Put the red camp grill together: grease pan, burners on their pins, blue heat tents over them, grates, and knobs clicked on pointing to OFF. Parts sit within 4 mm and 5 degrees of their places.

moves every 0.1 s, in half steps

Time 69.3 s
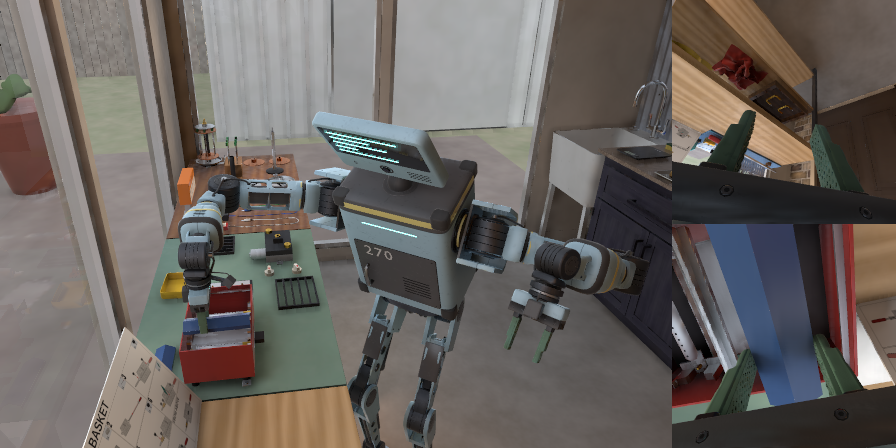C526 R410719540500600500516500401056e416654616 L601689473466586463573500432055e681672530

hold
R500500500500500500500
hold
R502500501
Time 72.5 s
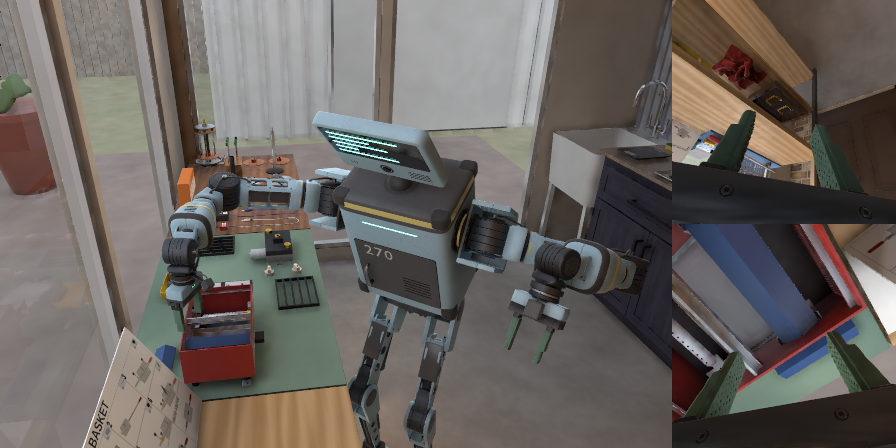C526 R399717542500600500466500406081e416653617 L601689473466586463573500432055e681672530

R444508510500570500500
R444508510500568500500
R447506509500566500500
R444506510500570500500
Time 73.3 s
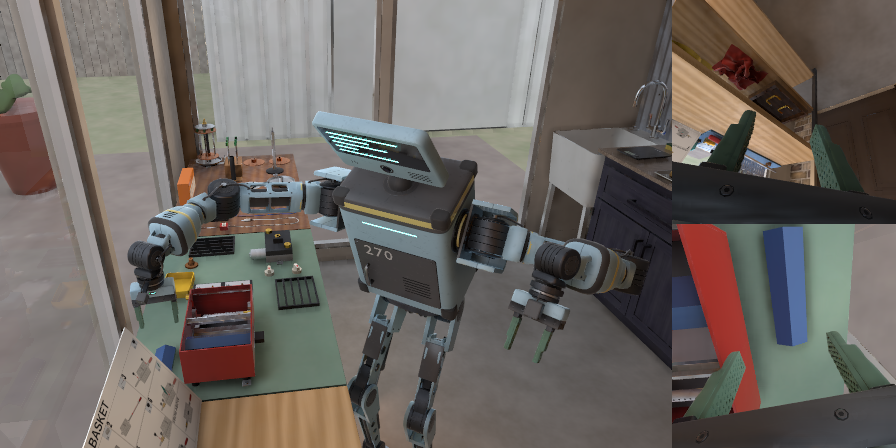C526 R376724547500600500403500477081e416657611 L601689473466586463573500432055e681672530

R487568502500514500500
R496570500500504500500
R500558500
R502538501
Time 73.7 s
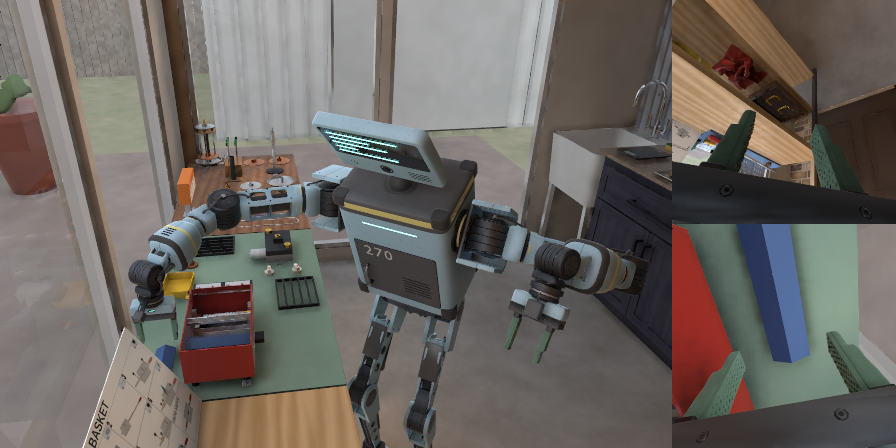C526 R375737547500600500401500483081e417664608 L601689473466586463573500432055e681672530

R500520500
R500508500
hold
hold
R500500500
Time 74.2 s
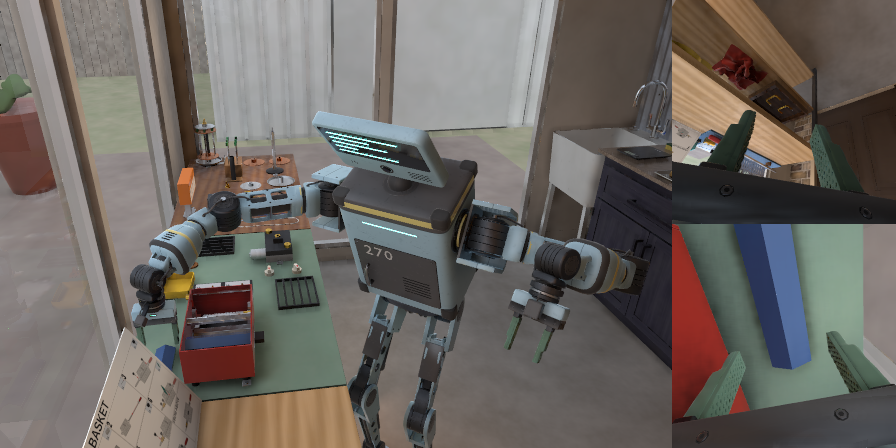C526 R375741547500600500401500483081e417665608 L601689473466586463573500432055e681672530

R500504500500500500491
R500512500500502500500
R501526498
R501540498500502500500
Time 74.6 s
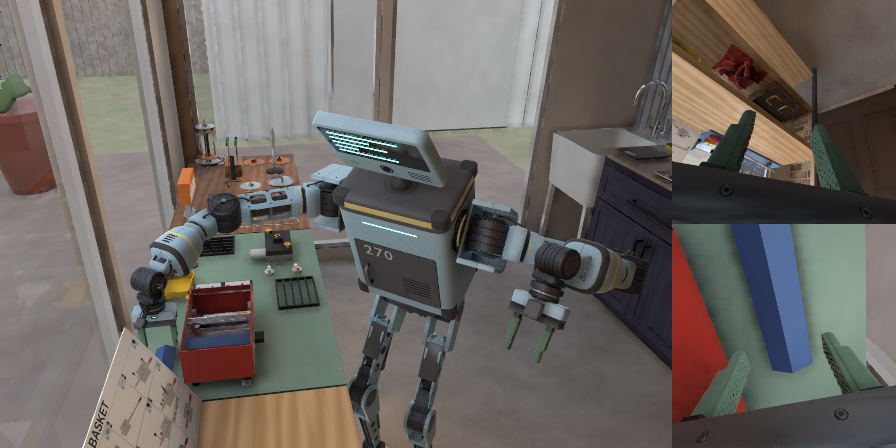C526 R375744547500600500401500484072e417667607 L601689473466586463573500432055e681672530

R498546499500504500500
R498544499
R501540498500502500500
R500534500
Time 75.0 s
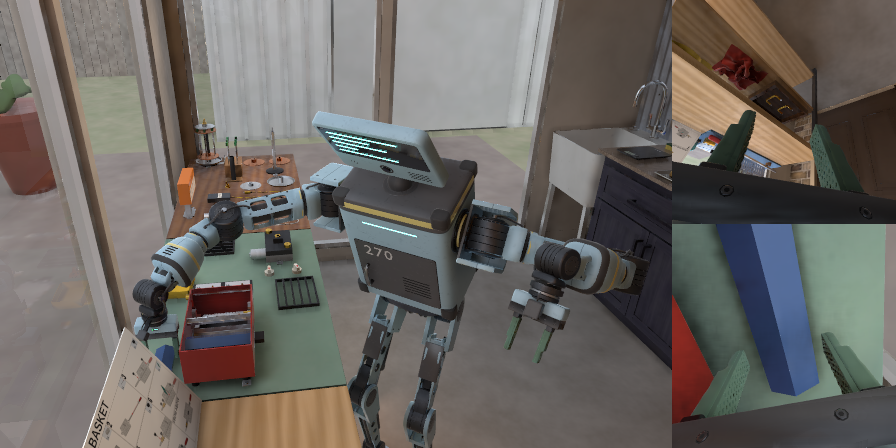C526 R375754546500600500401500486072e418672604 L601689473466586463573500432055e681672530

R499524502
R500516500
hold
R500502500
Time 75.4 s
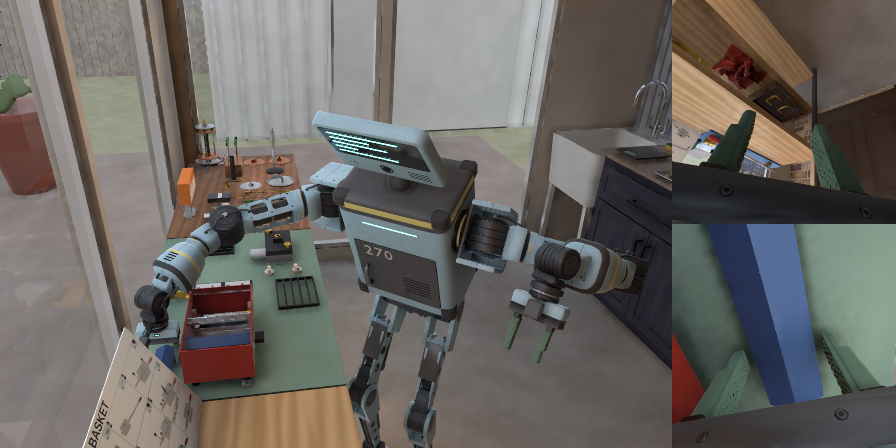C526 R375757547500600500401500486072e419675603 L601689473466586463573500432055e681672530

R500500500
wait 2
R500500500500500500460
R500500500500500500460
R500500500500500500460
